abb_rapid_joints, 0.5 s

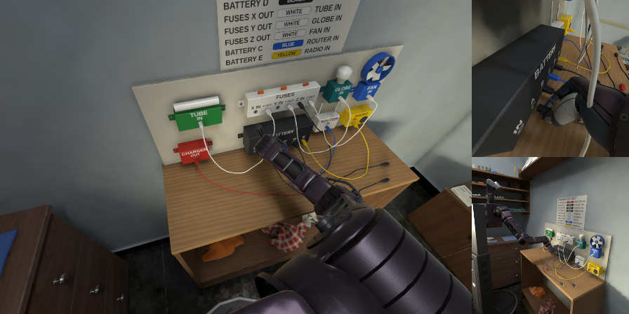R joints 11 40 -8 78 5 -73 129, 471 -483 858, 54 -2 -84, -34 -92 -20, 2, tips 13 28 104, 13 49 106, 6 38 55, -9 35 49, -18 34 45. Torso joints 782. Base. Head -37 50. Camera 112 -50 1498, 51 -38 -77, -60 -80 0
MoveAbsJ [10.6,40.1,-8.5,77.5,5.0,-72.5,129.1], vmax, fine, tool0;
g_MoveTo 2.4;
Set_thumb [13.1,28.1,104.4];
Set_index [13.4,48.6,105.8];
Set_middle [5.7,37.6,55.1];
Set_ring [-8.9,35.2,49.3];
Set_little [-18.0,34.2,44.9];
Set_torso [782.3];
Set_base [0.0,0.0,0.0];
Set_head [-37.1,50.4];

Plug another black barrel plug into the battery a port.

MoveAbsJ [11.9,39.8,-8.8,75.9,4.9,-71.9,128.7], vmax, fine, tool0;
g_MoveTo 0.0;
Set_thumb [14.6,36.4,102.3];
Set_index [15.3,38.8,102.8];
Set_middle [5.7,36.6,55.1];
Set_ring [-9.0,35.1,49.1];
Set_little [-17.6,34.2,45.2];
Set_base [0.1,0.0,0.0];
